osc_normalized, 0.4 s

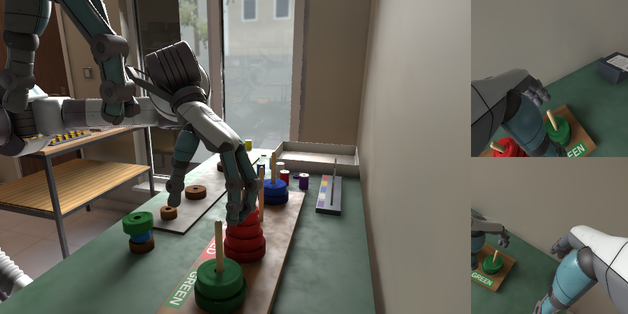R 784 -230 1214, 0 0 -100, 100 0 0, 119, tips 21 -14 152, 30 130 154, 6 130 155. L 855 -66 1032, -5 -29 -96, -98 17 0, 97, tips 21 1 153, 30 -117 155, 5 -117 155. Base. Camera 1054 -468 1246, -32 90 -29, 94 33 -1

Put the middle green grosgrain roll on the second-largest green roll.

[0.000, 0.000, 0.000, 0.000, 0.000, 0.000, -1.00, 0.000, 0.000, 0.000, 0.000, 0.000, 0.000, 0.000, 0.000, 0.000, -0.467, 0.213, -0.069, 0.165, -0.026, 0.006, -0.64, 0.000, 0.000, 0.000, 0.000, 0.000, 0.000, 0.000, 0.000, 0.000, 0.000, 0.000, 0.000]
